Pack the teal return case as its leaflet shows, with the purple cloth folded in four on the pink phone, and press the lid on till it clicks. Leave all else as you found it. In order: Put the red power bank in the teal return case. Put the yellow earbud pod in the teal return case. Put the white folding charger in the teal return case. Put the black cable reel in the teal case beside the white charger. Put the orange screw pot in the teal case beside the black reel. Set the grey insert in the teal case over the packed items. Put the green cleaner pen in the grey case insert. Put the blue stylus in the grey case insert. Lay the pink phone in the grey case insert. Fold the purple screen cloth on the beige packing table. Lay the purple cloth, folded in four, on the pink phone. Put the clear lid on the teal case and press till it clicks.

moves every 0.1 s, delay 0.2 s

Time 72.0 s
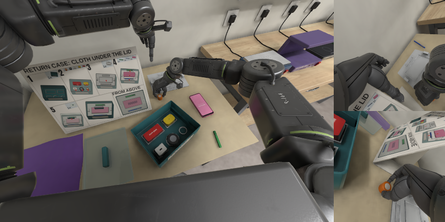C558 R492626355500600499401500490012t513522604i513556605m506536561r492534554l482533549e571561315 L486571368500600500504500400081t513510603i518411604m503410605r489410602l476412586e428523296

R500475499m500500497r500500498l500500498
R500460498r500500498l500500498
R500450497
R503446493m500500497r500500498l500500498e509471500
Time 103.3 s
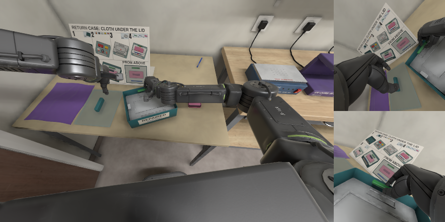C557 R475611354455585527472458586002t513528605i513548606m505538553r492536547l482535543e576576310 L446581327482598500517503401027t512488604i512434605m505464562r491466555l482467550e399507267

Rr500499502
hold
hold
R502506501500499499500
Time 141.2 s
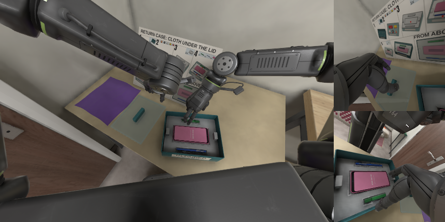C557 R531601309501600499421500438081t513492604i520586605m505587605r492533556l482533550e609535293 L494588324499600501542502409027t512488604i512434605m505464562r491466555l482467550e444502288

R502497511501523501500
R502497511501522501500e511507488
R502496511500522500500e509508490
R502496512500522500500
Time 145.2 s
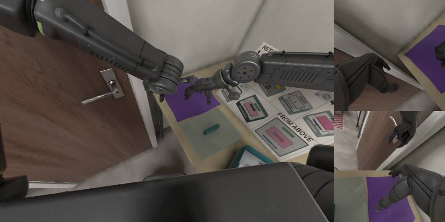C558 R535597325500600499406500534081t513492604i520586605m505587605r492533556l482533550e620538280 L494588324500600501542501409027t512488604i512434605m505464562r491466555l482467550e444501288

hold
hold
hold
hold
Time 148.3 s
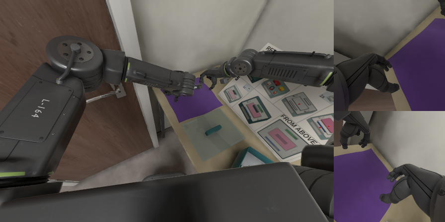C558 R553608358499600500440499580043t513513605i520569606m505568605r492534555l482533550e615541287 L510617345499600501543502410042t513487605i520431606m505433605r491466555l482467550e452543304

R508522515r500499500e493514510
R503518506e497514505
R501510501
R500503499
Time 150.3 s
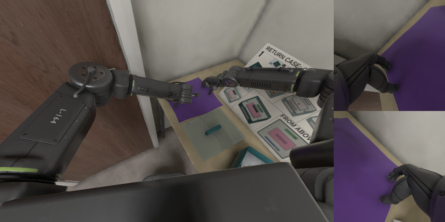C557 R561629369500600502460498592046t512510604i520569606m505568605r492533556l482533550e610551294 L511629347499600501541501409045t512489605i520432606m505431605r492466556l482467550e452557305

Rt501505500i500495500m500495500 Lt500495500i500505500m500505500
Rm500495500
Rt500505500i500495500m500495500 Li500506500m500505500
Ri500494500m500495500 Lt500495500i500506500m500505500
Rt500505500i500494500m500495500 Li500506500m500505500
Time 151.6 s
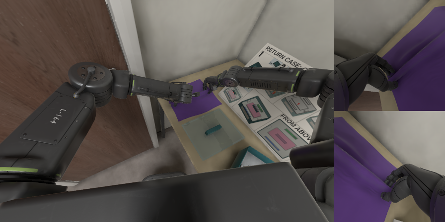C557 R561629370500600502460498592020t512518604i520550606m505552605r492533556l482533550e610551295 L511629347499600501541501409021t512482605i520451606m505448605r492466556l482467550e452557305

Rt500506500i500495500m500495500 Lt500496500i500505499m500504500
Rt500506500i500494499m500495500 Lt500494500i500506499m500505500
Rt500506500i500495498m500495500
Rt500506500m500494500 Lt501494500m500505500
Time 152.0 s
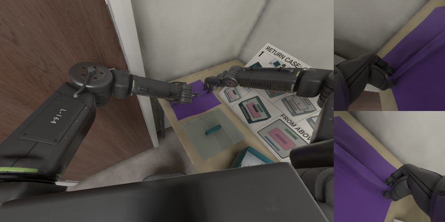C557 R561629369500600502460498592009t512523605i520543606m505545605r492533556l482533550e610551295 L511629347499600501541501409010t512478604i520458605m505454605r492466556l482467550e453557305

Rt500506500 Lt501494500m500505500
Rt500507500 Lt500494500
Rt501507498i499500500m500497498 Lt500493500m500503500
Rt501514495i498496499m499493496r500501498l500500499 Lt501493498i499501500m500503499
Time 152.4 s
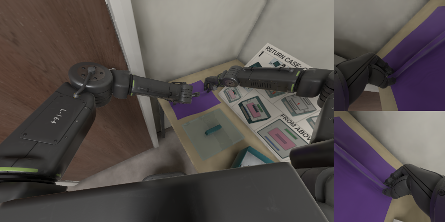C557 R561629370500600502460498592000t512527605i520539604m505539606r492533556l482533550e610551295 L511629347499600501541501409000t512473605i520461604m505459605r492466556l482467550e453557305

Rt502521492i497492497m498490494r500500497l501500498 Lt501485495i498505498m499507496r500500498l500500498
Rt502522491i497491496 Lt502479492i496509496m498510494
Rt502522492r500500498l501500498 Lt502478492r500500497
Ri496494497r500500498l501500498 Lm498510495l501500498
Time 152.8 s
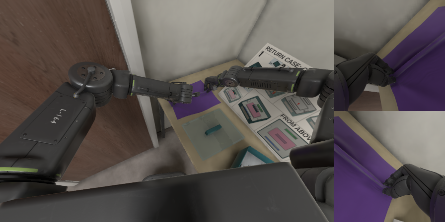C557 R561629370500600502460498592000t512528605i520539605m506539606r492534554l482533549e610551295 L511629347499600501541502409000t512471605i520461605m505460606r492466555l482467550e453557305

R500501499r500500498 L498501499t503479492i500510496r500500498
R500497499r500500498l500500498 L498497499r500500498l501500498
R500492499i497492497r500500498l500500498 L499493499r500500498l500500498e499492500
R500488499r500500498 L499488499m498508495r500500498l500500498e502487501
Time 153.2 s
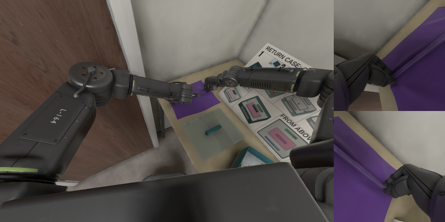C557 R561629369500600502460498592000t512529605i520539604m506539606r492533551l483533547e610551295 L511629347499600501541502409000t512471605i515461604m506462605r492466552l483467547e453557305

R499486498r500501498l500501498 L499486498r500500498l500500498e502485501
R499489498 L499489498r500500498e499491500
Lr500499498l500499499
Rr499501499l500501499
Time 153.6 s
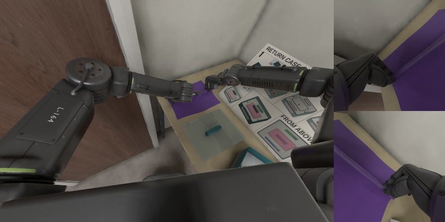C558 R561626369500600502460498592000t512529605i520538604m506539606r492534549l482533544e611549293 L511626346499600501541502409000t511471605i515461604m505462605r492466550l482467545e452554305

hold
R500500499 Lr499499499l500499499
R500498499r500501499l500501500 L499498498
R499489497 L500489498e501489500
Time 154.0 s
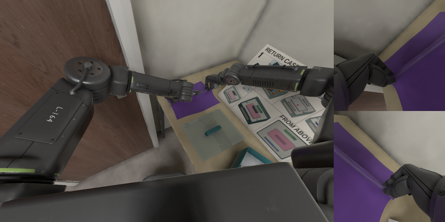C558 R561626369500600502460498592000t512529605i520538604m506539606r491535548l482534543e611549293 L511626346499600501541502409000t511471605i515461604m505462605r492465548l482466543e452554305

R499479495 L502479496r500499499e503480501
R502471487 L506472489e508470499
R506469480 L509470481e511465498
R509468474 L511468475e513459495
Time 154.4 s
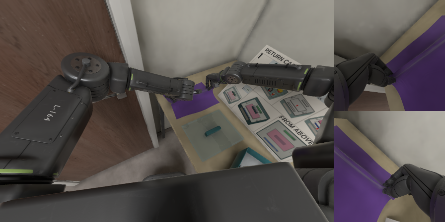C558 R561623368500600502460498592000t512529605i520538604m506539606r491536547l482535543e612548292 L511623346499600501541502409000t511471605i515461604m505462605r491464547l482465543e453551305

R510468471 L512467472e514459493
R510468470 L512468471e515461491
R510468470 L512468471e515464490
R511469471 L512469472e515465488
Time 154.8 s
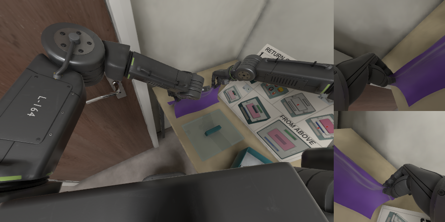C557 R564610360500600502460498592000t512529605i520538604m506539606r491536547l482535543e618545283 L515611337499600502541502409000t511471605i515461604m505462605r491464547l482465543e456536303

R510471473 L511471473e514468487
R507479480 L508480481e510478490
R503488489 L504489489e506489495
L500496496
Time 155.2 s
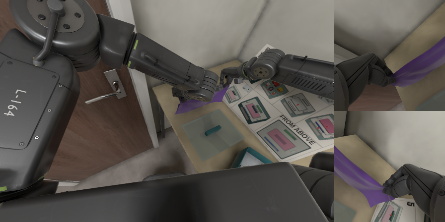C557 R568600350500600503460497592000t512529605i520538604m506539606r492536547l482535543e624545271 L520600328499600502541502409000t511471605i515461604m505462605r491464547l482465543e461523300

hold
hold
hold
hold
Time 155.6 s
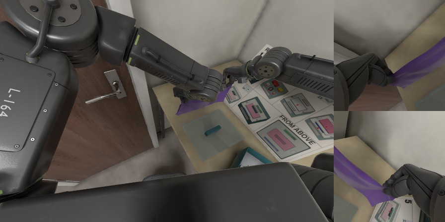C557 R569599349500600502460498592000t512529605i520538604m506539606r491536547l482535543e626546269 L520599327499600501541502409000t511471605i515461604m505462605r491464547l482465543e463521298

hold
hold
hold
hold
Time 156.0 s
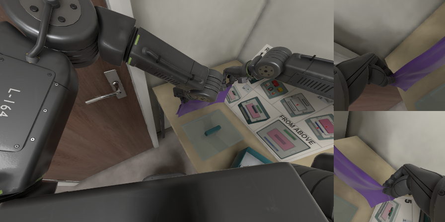C557 R569599349500600502460498592000t512529605i520538604m506539606r492536547l482535543e626546269 L520599327499600501541502409000t511471605i515461604m505462605r491464547l482465543e463521298

hold
hold
hold
hold
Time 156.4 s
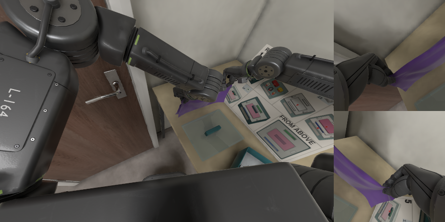C557 R569599349500600502460498592000t512529605i520538604m506539606r491536547l482535543e626546269 L520599327499600501541502409000t511471605i515461604m505462605r491464547l482465543e463521298

hold
R496512506 L496512506e499513505
R492524514 L492524515e494528511
R488530524 L488530525e488535513
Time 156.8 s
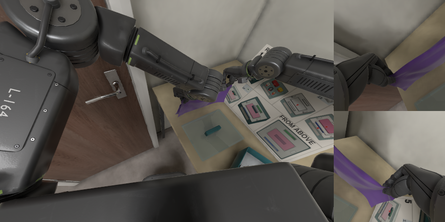C557 R569599349500600502460498592000t512529605i520538604m506539606r492536547l482535543e626546269 L520599327499600501541502409000t511471605i515461604m505462605r491464547l482465543e463521298

R485527530 L485527530e485535512
R485523531 L485524531e484535510
R485522530 L485522530e485537509
R486522529 L486523529e487538507
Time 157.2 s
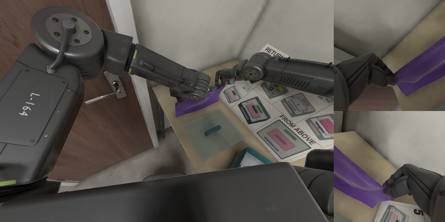C558 R565609357500600501460499592000t512529605i520538604m506539606r491536547l482535543e621545278 L516608336499600501541501409000t511471605i515461604m505462605r491464547l482465543e459531302

R486523528 L486523528e488538505
R487522527 L486523527e489535503
R487521525e483505518 L487521525e492532501
R488519523e477509524 L488520523e494531500
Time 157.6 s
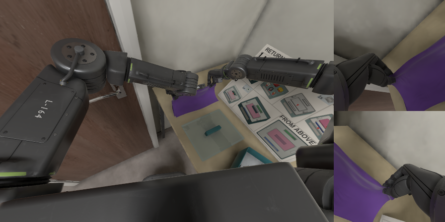C558 R560617368500600501460499592000t512529605i520538604m506539606r492536547l482535543e614545290 L512617346499600501541501409000t511471605i515461604m505462605r491464547l482465543e454543305

R489519521e477509522 L489519521e496531499
R490517520 L490518519e497529498
R491515518 L491515518e498526497
R492512516 L492513516e500522497
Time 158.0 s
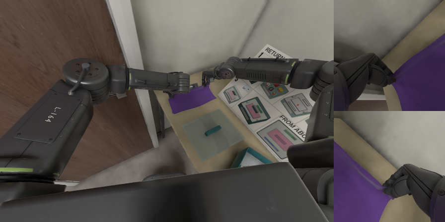C558 R556624377500600501460498592000t512529605i520538604m506539606r491536547l482535543e606548298 L508624355499600501541501409000t511471605i515461604m505462605r491464547l482465543e451555305

R493509513 L493510513e501517497
R495505508 L495506508
hold
hold
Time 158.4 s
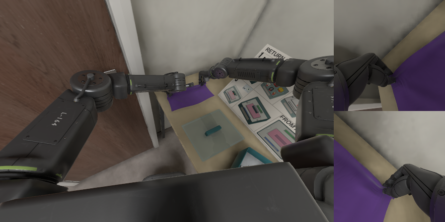C558 R554629383500600502460498592000t512529605i520538604m506539606r491536547l482535543e599551303 L505629361499600501541501409000t511471605i515461604m505462605r491464547l482465543e451563304

hold
hold
Rt502515495i499500500m499497497r500500501l500500501 Lt503486494i503504498m500501497r500500501l500500501
Rt501501498i501511501m500510499r500499505l500499502 Lt502499498i504494501m501488500r500502505l500501503
Rt500491499i500520501m500519500l501498506 Lt501509500i504480502m500481501r500502507l501502506
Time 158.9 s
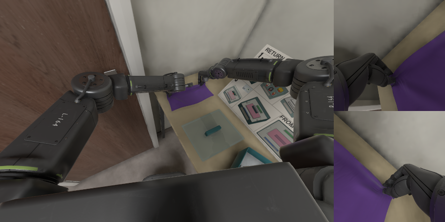C558 R554630383500600502460498592000t512529605i520538604m506539606r492536547l482535543e598552304 L505630361499600501541502409000t511471605i515460604m505462605r491464547l482465543e451564303

Rt500487500i501519500m500520500r500499506l500499504 Lt500512500i502481500m500480500r500501506l500501504
Rt500490501i500513500m500512500r500499504 Lt500510501m500488500
Ri500505500m500504500l500500501 Lt500504500m500496500r500500502l500500501
Rt500499500i499501500l500500501 Li500499500l500500501
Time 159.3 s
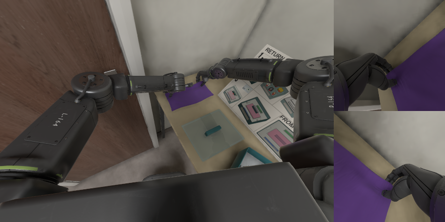C558 R554630383500600502460498592025t513521604i520558605m505558605r492534553l482534548e598552304 L505630361499600501541502409024t513479604i520443605m505442605r492466554l482467548e451564303

R499498498r500500501 L499497498l500500501
R499489498l500500501 L499488498l500500501e497501500
R499478498l501499501 L500477499e496494501
R498469497500497500500l501499501 L503463503500502500500l501500501e500485503
R497467495500494500500 L508453507500504500500e503474503
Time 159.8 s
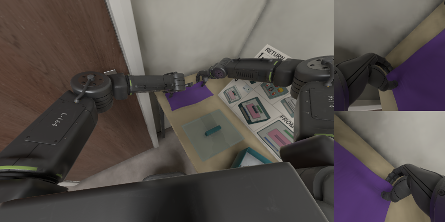C558 R554629383500600502460498592029t513519604i520560605m505560605r492534555l481534549e598551304 L505629361499600501541502409028t513481604i520441605m505440605r492466555l482467549e450563303

R494475493500488500500 L516447513500507500500e511471502
R492485490500483500500 L523446519500510500500e521473501
R491493488500479500500 L526447523500512500500e527475500
R490496487500478500500 L526452522500512500500
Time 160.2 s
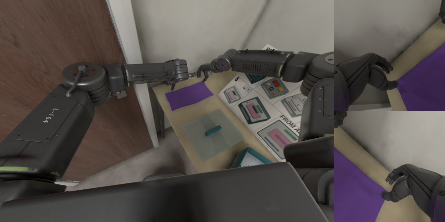C558 R553618382499600502454498589029t513519604i520560605m505560605r492534556l482533550e601547302 L508614364499600501537501407028t513481604i520441605m505440605r492466555l482467550e451556305

R490496487500477501500 L518466514500509499500
R490495488500477501500 L509482506
R489495487500478500500 L502493501
R489496487500478500500
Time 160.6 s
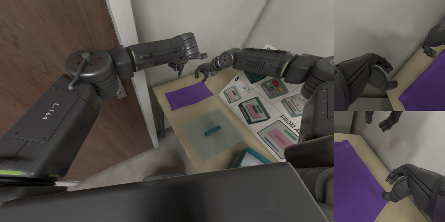C558 R550617378499600502432498574029t513519604i520560605m505560605r492534556l482533550e603549300 L516597372499600500524501403028t513481604i520441605m505440605r492466555l482467550e459548304

R490496487500478500500
R490496488500478500500
R490496488500478500500
R490495488500478500500
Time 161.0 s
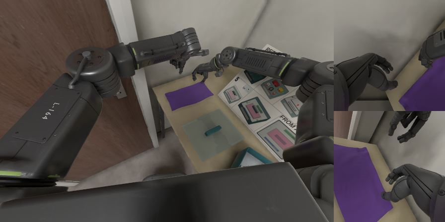C558 R546615374498600501415498553029t513519604i520560605m505560605r492534556l482533550e603553300 L517595372500600501523501403028t513481604i520441605m505440605r492466555l482467550e460547304

R490495487500478500500e491503507
R490495487500478500500e491502506
R490495488500478500500e489502508
R490496487500478500500e488503509
